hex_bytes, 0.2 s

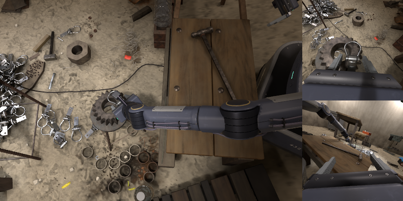R 406 695 640, -87 7 -48, -47 -39 79, 110. L -183 856 321, -47 72 51, 74 0 67, 63. Camera 1142, -6 93 36, 100 6 0

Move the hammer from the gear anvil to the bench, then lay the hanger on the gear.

80080080080080080000085680576D8008008006D2
